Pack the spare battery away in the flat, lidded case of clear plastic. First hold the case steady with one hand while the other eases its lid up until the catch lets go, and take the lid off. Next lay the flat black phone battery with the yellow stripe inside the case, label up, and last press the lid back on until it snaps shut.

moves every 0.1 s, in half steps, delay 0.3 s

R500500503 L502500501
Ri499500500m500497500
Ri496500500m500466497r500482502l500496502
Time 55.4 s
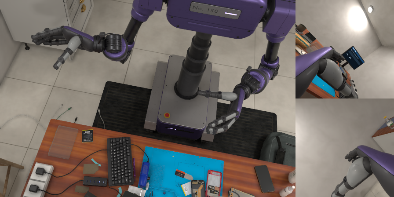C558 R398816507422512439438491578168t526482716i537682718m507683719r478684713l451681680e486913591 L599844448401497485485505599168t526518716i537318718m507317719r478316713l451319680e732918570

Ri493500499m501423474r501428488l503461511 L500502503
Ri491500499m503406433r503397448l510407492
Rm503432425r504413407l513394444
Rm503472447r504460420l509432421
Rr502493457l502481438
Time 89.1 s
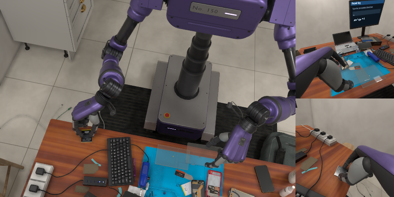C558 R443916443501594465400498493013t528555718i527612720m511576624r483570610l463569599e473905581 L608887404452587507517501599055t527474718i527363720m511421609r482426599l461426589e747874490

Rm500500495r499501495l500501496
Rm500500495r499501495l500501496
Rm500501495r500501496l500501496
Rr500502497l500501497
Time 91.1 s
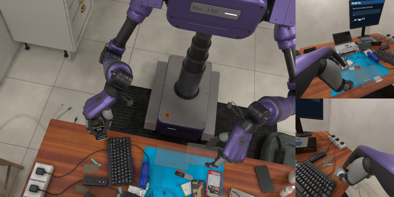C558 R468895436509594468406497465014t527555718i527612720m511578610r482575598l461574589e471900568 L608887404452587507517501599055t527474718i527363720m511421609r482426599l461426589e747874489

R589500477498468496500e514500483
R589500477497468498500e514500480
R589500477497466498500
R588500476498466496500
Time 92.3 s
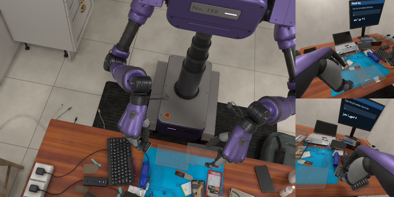C558 R526895421528595484453499412014t527555718i527612720m511578610r482575598l461574589e479897554 L608887404452587507517501599055t527474718i527363720m511421609r482426599l461426589e747874490

R586506475497470498500
R574528481496478495500
R558552487495486497500
R536560494495494497500
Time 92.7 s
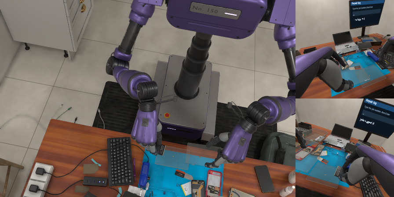C558 R546896416531595492476500403014t527555718i527612720m511578610r482575598l461574589e484894546 L608887404452587507517501599055t527474718i527363720m511421609r482426599l461426589e747874490

R521552498
R509538501
R506526502
R503514502
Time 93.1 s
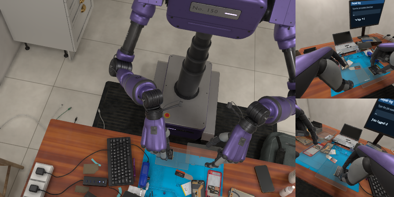C558 R554907413532594494483500402014t527555718i527612720m511578610r482575598l461574589e488897548 L608887404452587507517501599055t527474718i527363720m511421609r482426599l461426589e747874490

R502504501498500499500
hold
hold
R502510501
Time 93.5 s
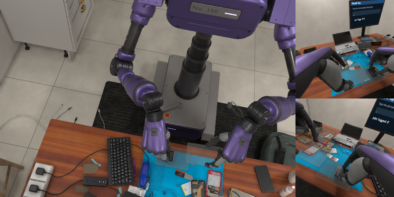C558 R555910413533594492482498402014t527555718i527612720m511578610r482575598l461574589e488899551 L608887404452587507517501599055t527474718i527363720m511421609r482426599l461426589e747874490

R503518500
R502522501
R499516502
R500512503
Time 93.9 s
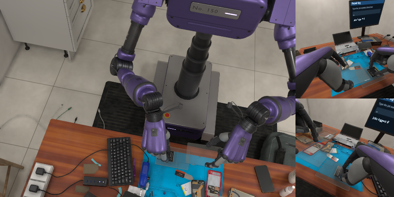C558 R555912413533594493482498402014t527555718i527612720m511578610r482575598l461574589e489899551 L608887404452587507517501599055t527474718i527363720m511421609r482426599l461426589e747874490

R500508503
hold
hold
R500504503502500501500
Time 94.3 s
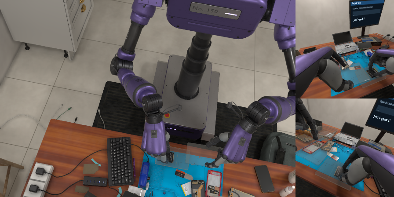C558 R555915413534594492482498402014t527554718i527611720m511578610r482575598l461574589e489900553 L608887404452587507517501599055t527474718i527363720m511421609r482426599l461426589e747874490

Rt501510497i501490497m500500503r500499503l501499502
Rt500496499i500503499m500500508r500496511l502496508
Rt500486500i499511500m500496514r500497509l502494511
Rt500484500i499513500m500498516r500497513l501497511
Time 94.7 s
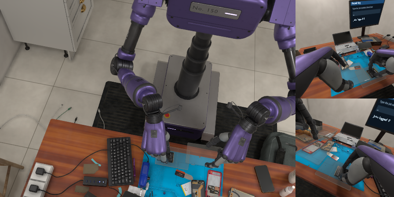C558 R555915413533594493482498402014t527554718i527612720m511578610r482575599l461574589e489900552 L608887404452587507517501599055t527474718i527363720m511421609r482426599l461426589e747874490

Rt499484500i498513500
Rt499490500m500500504r500498505l501500503
Rt499494500m500501503r500500502l501500502
Rt499500500i500501500
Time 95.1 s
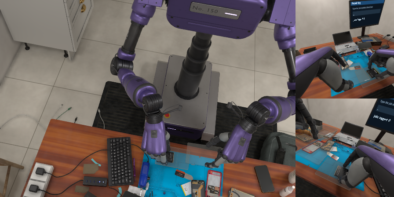C558 R555915413533594493482499402034t527540717i526624719m511575627r483571613l462569602e489900552 L608887404452587507517501599055t527474718i527363720m511421609r482426599l461426589e747874490

Rt500510499i501493499m500501498r500501498l500500499
R500498500t501517498i502487498m500499494r500500495l501501496
R500478500t501518498i502485498m500499494r500500495
R496454502t500495501i499503501m499500504r500500503l500500503
R478436507m500500504r500500504l500500503e480474469
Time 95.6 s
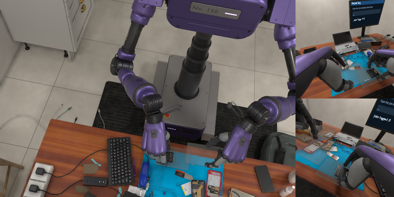C558 R555915413533594493482499402033t526541717i527624718m511576628r483571614l463568603e489900552 L608887404452587507517501599055t527474718i527363720m511421609r482426599l461426589e747874490

R456432511m500500504l500500503 L498500503
R432442513m500501502r500500501l501500501 L477504505
R421456515 L451508510
R414464515 L427512517e435510481
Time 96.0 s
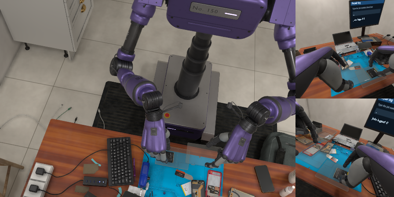C558 R552905414533594492482498402031t527542717i527623719m511575628r483571615l463569603e485896549 L608887404452587508517501599055t527474718i527363720m511421609r482426599l461426589e747874490

R412464517 L411514518e423510480
R412462517 L406514519497498500500e417514483
R415462516 L407518520
R429468514503500500500 L419536518
